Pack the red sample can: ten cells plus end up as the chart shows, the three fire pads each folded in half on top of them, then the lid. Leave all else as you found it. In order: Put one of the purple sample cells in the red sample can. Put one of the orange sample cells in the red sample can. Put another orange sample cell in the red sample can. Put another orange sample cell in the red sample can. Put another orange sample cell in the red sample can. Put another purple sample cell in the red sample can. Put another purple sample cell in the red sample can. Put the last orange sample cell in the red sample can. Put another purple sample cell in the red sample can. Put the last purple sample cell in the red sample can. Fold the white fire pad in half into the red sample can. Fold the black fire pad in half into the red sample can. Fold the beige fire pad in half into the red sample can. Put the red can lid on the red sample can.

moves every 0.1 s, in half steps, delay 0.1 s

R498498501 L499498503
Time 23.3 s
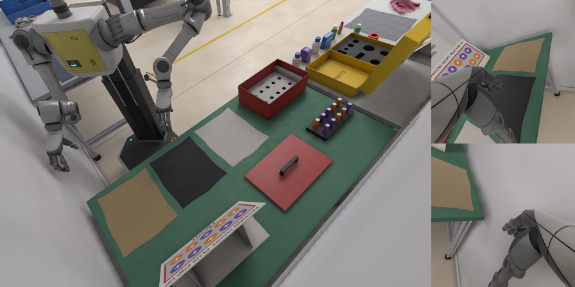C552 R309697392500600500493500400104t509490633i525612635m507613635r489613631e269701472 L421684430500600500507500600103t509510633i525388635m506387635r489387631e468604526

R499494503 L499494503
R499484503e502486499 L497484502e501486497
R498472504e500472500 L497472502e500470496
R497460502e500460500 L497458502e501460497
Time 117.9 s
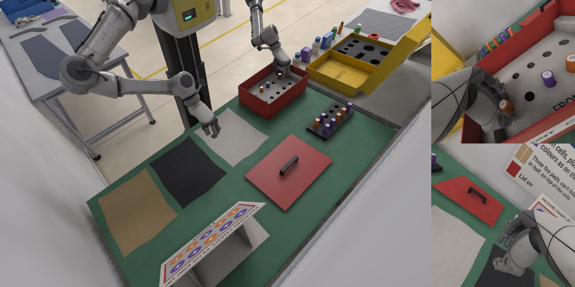C552 R474681405500600500566500425030t515527634i526573635m506574635r489543571e378597400 L570709527500600498434502575027t515471634i526428636m507428635r489457571e541639633

L499458503
L500444500
L507428492
L518418478e558468488
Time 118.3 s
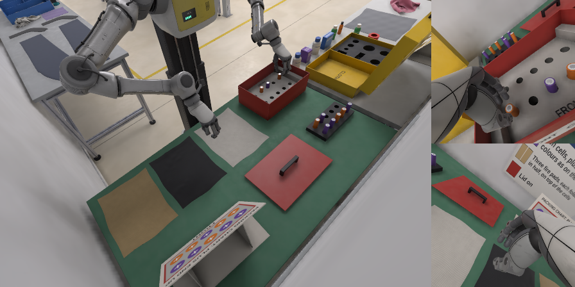C552 R474681405500600500566500425030t515527634i526573635m506574635r489543571e378597400 L570700527500600497434502575027t515471634i526428636m507428635r489457571e545634634

L534426458e575474466
L549444440e575490446
L558468428
L560486424
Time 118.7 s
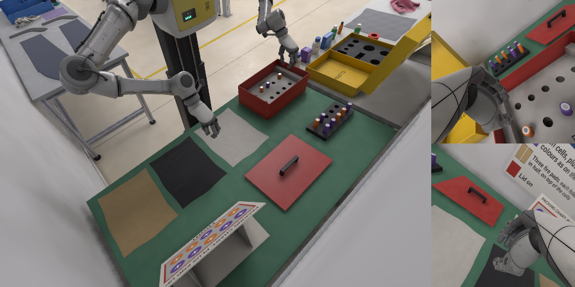C552 R474681405500600500566500425030t515527634i526573635m506574635r489543571e378597400 L578686517500600497434502575027t515471634i526428636m507428635r489457571e560632624

L561494422
L561496422500500500500
L562496423
L562496423500500500500
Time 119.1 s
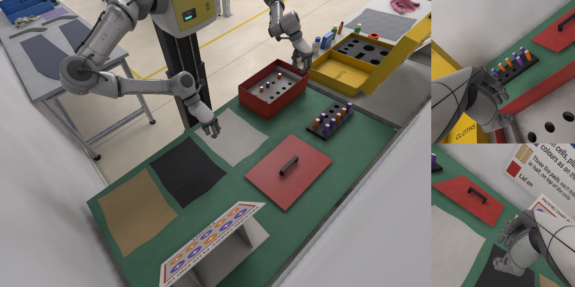C552 R474681405500600500566500425030t515527634i526573635m506574635r489543571e378597400 L590685502500600498434501575027t515471634i526428636m507428635r489457571e568635611

L562496423
L561498422501500497500e536502413
L561498422
L562498423
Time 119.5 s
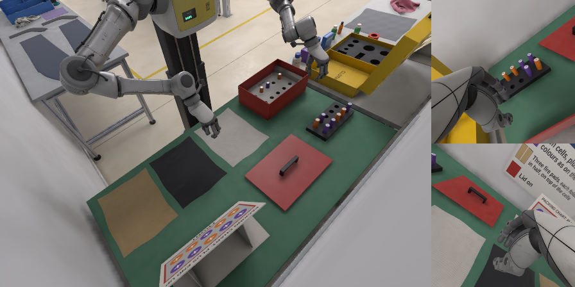C552 R474681405500600499566500425030t515527634i526573635m506574635r489543571e378597400 L604685485499600499434500575027t515471634i526428636m507428635r489457571e576637593

L562498423500500500500
L562498423
L562498423
L562502423
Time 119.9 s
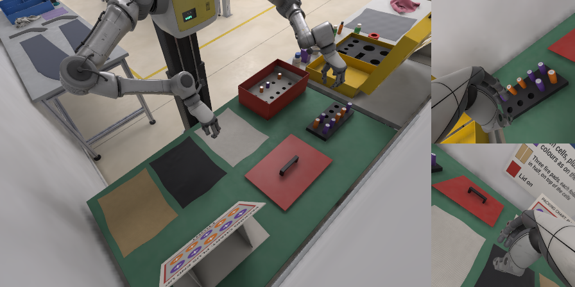C552 R474681405500600499566500425030t515527634i526573635m506574635r489543571e378597400 L619685466499600500435499576027t515471634i526428636m507428635r489457571e582635569

L558520428
L551538436
L535560457
L519574477
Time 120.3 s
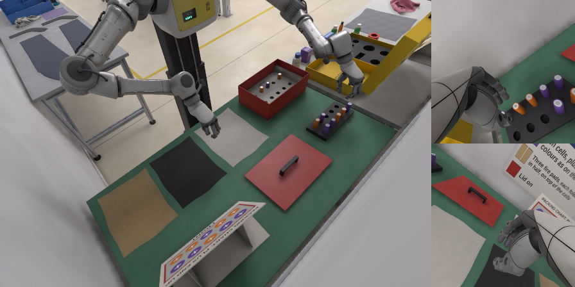C552 R474681405500600500566500425030t515527634i526573635m506574635r489543571e378597400 L631691450499600500435499576027t515471634i526428636m507428635r489457571e581634550

L506570494
L499556503
L498544505
L498532505
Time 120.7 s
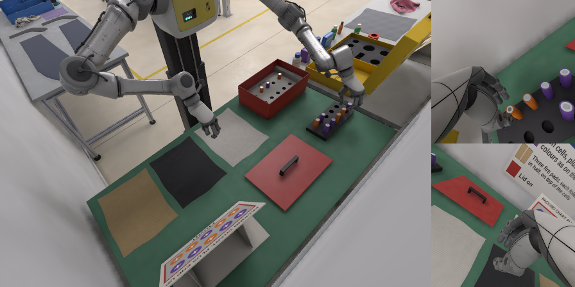C552 R473681405500600500566500425030t515527634i526573635m506574635r489543571e378597400 L633704448499600500434499575027t515471634i526428636m507428635r489457571e577638545

L498526504
L498522504
L499512503
Le503496494
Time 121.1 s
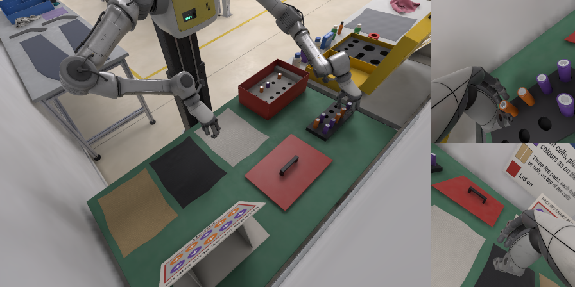C552 R473681405500600500566500425030t515527634i526573635m506574635r489543571e378597400 L633710448500600500434500575027t515471634i526428636m507428635r489457571e575640544

hold
hold
hold
L499498503
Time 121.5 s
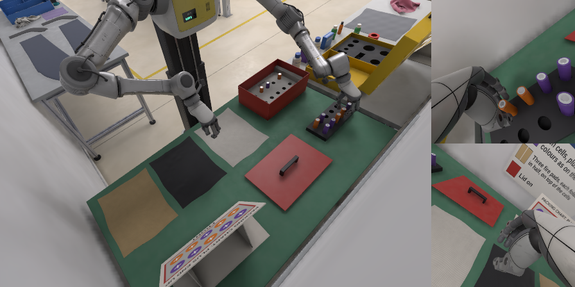C552 R474681405500600500566500425030t515527634i526573635m506574635r489543571e378597400 L633710449500600500434500575027t515471634i526428636m507428635r489457571e576639544

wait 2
Lt500498501i500504500m500503500
Lt501495501i500505500m500505500
Lt501491500i500506500m500505500
Lt501495500i500506500m500505500
Lt501495500i500505500m500505500
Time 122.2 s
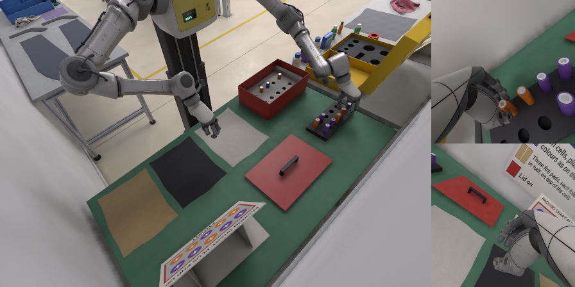C552 R474681405500600500566500425030t515527634i526573635m506574635r489543571e378597400 L633710449500600500434500575018t516467635i526432636m507432635r489457571e576639544

Lt501490497i499506498m500504498r500500499
L499498503t502479492i498509496m500507496r500500497
Lt502478491i498510495m500508495
Lt501486495i498508497m500505498r500500497
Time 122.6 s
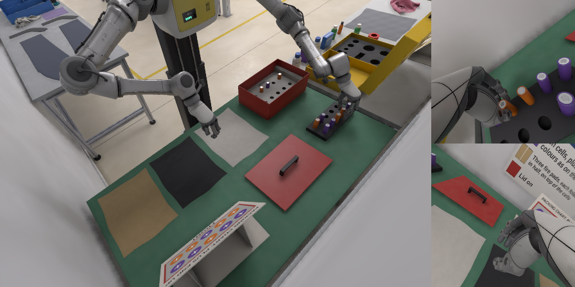C552 R474681405500600500566500425030t515527634i526573635m506574635r489543571e378597400 L633710449500600500434500575013t516463634i526433636m507435635r489457570e576639544

R499498503 Lt501487495i498510497r500500497
Lt501484494i498511497m499507497r500500497
Lt501483494m499508497r500500497
Lt501482494i498511496r500499497
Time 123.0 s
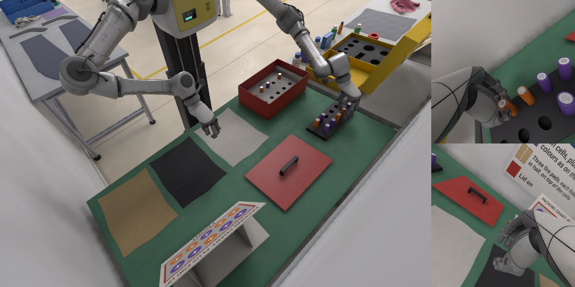C552 R474681405500600500566500425030t515527634i526573635m506574635r489543571e378597400 L633710449500600500434500575012t516463633i526433635m506435634r489457566e576639544

Lt501483494m500507497r500499497e490506490
Lt501483494r500499497e474522483
Lt501483494m500506497e463532475
Lt501481493r500499498e457534469
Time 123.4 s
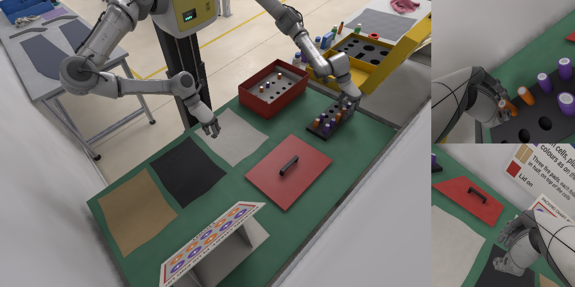C552 R474681405500600500566500425030t515527634i526573635m506574635r489543571e378597400 L633710449500600500434500575012t516463633i526434635m506435634r489455562e574642543

Lt501478492i497513496m500508497e457530465
Lt502475490i497514495m500510496r500498499e458524462
Lt502474489i497515494m500510495e458520459
Lt502475490e459516456
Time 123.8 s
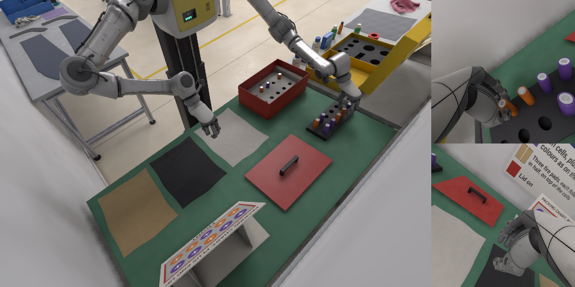C552 R474681405500600500566500425030t515527634i526573635m506574635r489543571e378597400 L633710448499600499434500576011t517462633i526433635m506435635r489454560e565648538

L497494502t501476490m500510495e468510463
L497486502t501477491i497515495e484502477
L499476503t501477491
L499470503t501479492i497513496m500508497
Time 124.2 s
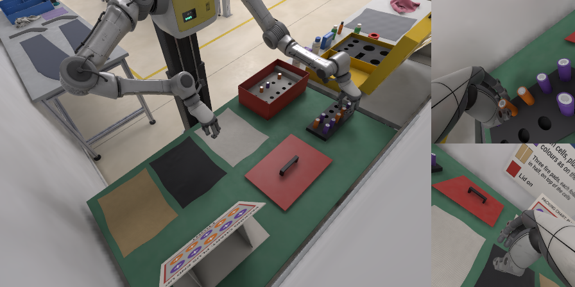C552 R474681405500600500566500425030t515527634i526573635m506574635r489543571e378597400 L633709449499600499434500575011t516462633i526434635m506435634r489453560e558652533

L499464503t500485495i498510497m500505498
L499458503t500484494i498511496m500506497
L498448501t500482494i498513496m500507497
L499436503t501480492i498514495m500508496
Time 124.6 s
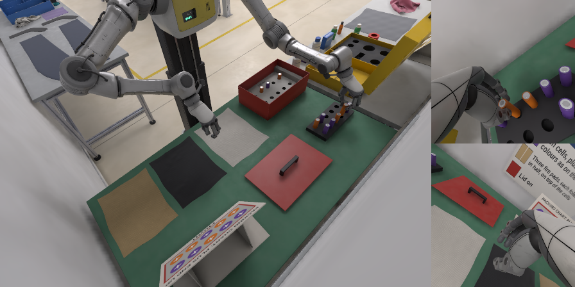C552 R474681405500600500566500425030t515527634i526573635m506574635r489543571e378597400 L633702449500600500434500575012t516462633i526433636m507435635r489453560e559652534

L497424506t501478491i497514495m500509496
L489418513t501478491
L476420523t501478491
L462428535t501477491i497515495
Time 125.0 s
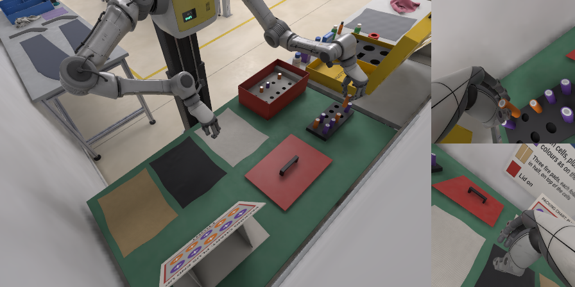C552 R474681405500600500566500425030t515527634i526573635m506574635r489543571e378597400 L632687450500600500434500575012t517462633i526433635m507435634r489453560e560651536

L453444547t501477491m499510496
L447460556t501477491
L438476561t501477491i498515494
L436490562t500478491m500509496
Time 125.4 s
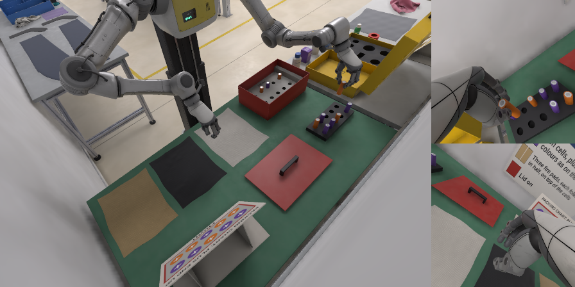C552 R473681405500600500566500425030t515527634i526573635m506574635r489543571e378597400 L621674460501600499434501575011t517462633i525433636m506435634r489453560e555658546

L435498564t500478491m500508496
L435500564t500478492i497514495
L434500563t500478492
L434500563t500478491
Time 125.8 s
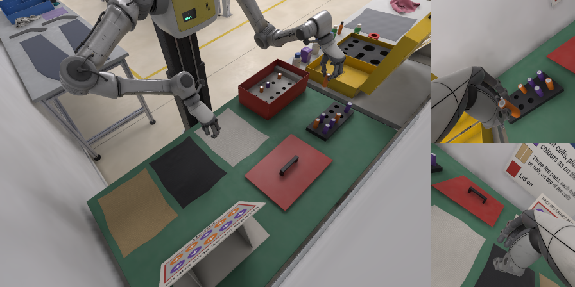C552 R474681405500600500566500425030t515527634i526573635m506574635r489543571e378597400 L608673473501600499434501575011t516462633i526434635m506436634r489453560e546665558

L433502564t500478491
L433502564t500478492
L433502564t500478492
L435500564t500478491
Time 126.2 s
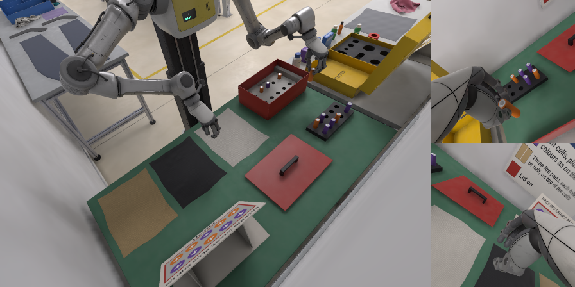C552 R474681405500600500566500425030t515527634i526573635m506574635r489543571e378597400 L595674485501600499434501575011t517462633i526434635m506435634r489453560e538669566

L435500564t500478492
L435502564t500478492
L434502563t500478492
L434502563t500478492
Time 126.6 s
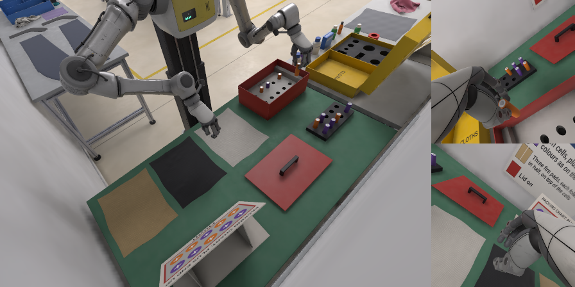C552 R474681405500600500566500425030t515527634i526573635m506574635r489543571e378597400 L582674498501600499434501575011t516462633i526434635m506435634r489453560e527672578

L440504557t500479492e441504543
L456508544t500479492e443506525
L466512533t499479492e451502519
L472512527t499479492e440506500
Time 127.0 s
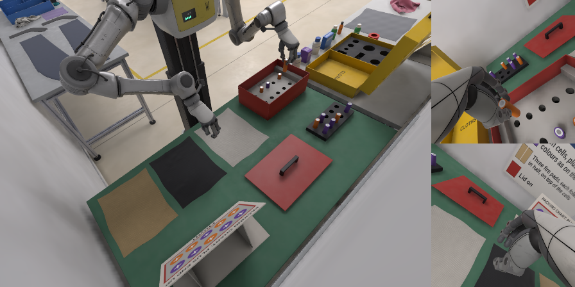C552 R473681405500600500566500425030t515527634i526573635m506574635r489543571e378597400 L570674509500600499434501575011t516462634i526434635m506435634r489453560e514674588

L472516527t499479492m500507497e396512455
L466538533t499479492e398502491
L462558535t499479492e435484564
L475566528t499479492e480474594
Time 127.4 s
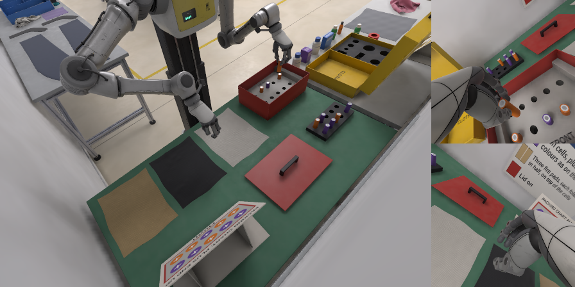C552 R474681405500600500566500425030t515527634i526573635m506574635r489543571e378597400 L563679515500600499434500575011t516462634i526434635m506435634r489453560e496674586

L489564518t499479492e504474583
L498554508t499479492e516480560
L499542503t499479492e507490533
L498528501t499479492e498496513
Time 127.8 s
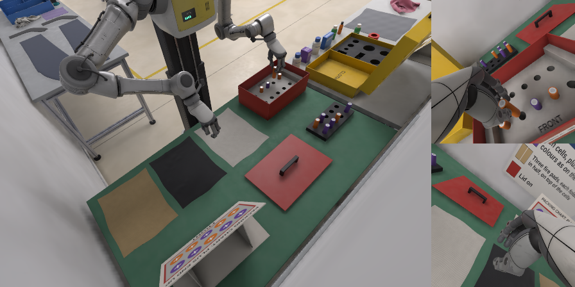C552 R474681405500600500566500425030t515527634i526573635m506574635r489543571e378597400 L560694519500600500434500575011t516462634i526434635m506435634r489453560e494669605

L498518501t499479492
L499508503t499480492
L499502503t499480492
Lt499479492
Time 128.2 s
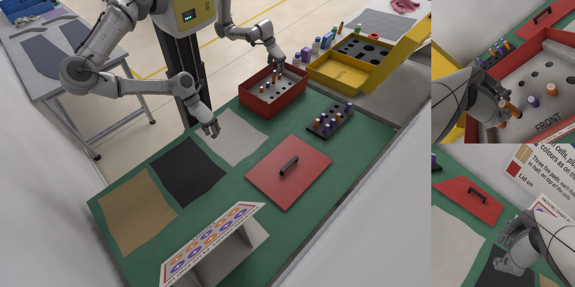C552 R473681405500600500566500425030t515527634i526573635m506574635r489543571e378597400 L560697519500600500434500575011t516463634i526434635m506435634r489453560e493669605

Lt499479492
Lt499478492m500508497
Lt499478492
L499502503t499478492
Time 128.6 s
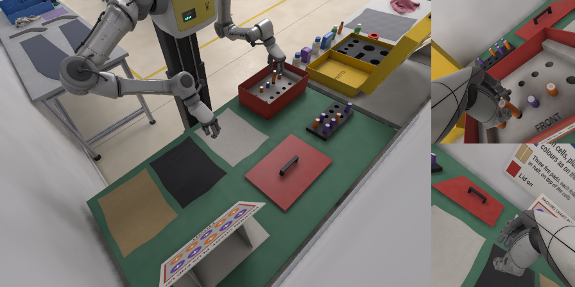C552 R474681405500600500566500425030t515527634i526573635m506574635r489543571e378597400 L560697519500600500434500575011t516462633i526434635m506435635r489453560e493669605

L499506503499500498500t499479492
L499508503497500499500t498479492m500507497
L499508503497500499500t498479492
L500508504t498480492
